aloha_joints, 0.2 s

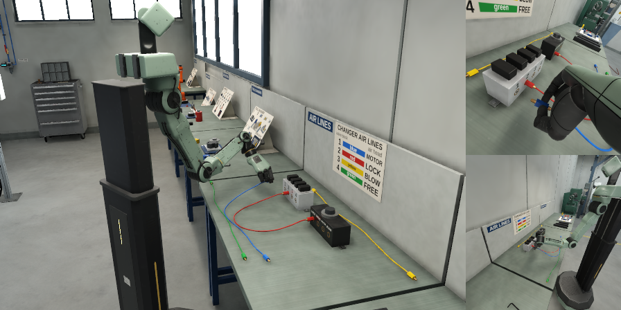R joints -5 21 87 -43 -109 110, 624 -108 84, 27 -13 -95, -41 -91 1, 1, tips 24 41 128, 24 68 132, 8 55 75, -14 52 67. Torso joints 725. Base. Camera -817 -1240 848, 68 66 -32, 69 -73 -3
[-0.080, 0.369, 1.525, -0.753, -1.898, 1.923, 0.01, 0.024, 0.041, 0.128, 0.024, 0.068, 0.132, 0.008, 0.055, 0.075, -0.014, 0.052, 0.067, 0.725, 0.000, 0.000, 0.000]

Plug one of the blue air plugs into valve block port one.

[-0.012, 0.458, 1.336, -0.716, -1.884, 1.985, 0.00, 0.026, 0.061, 0.117, 0.028, 0.049, 0.120, 0.008, 0.054, 0.075, -0.014, 0.052, 0.067, 0.725, 0.000, 0.000, 0.000]
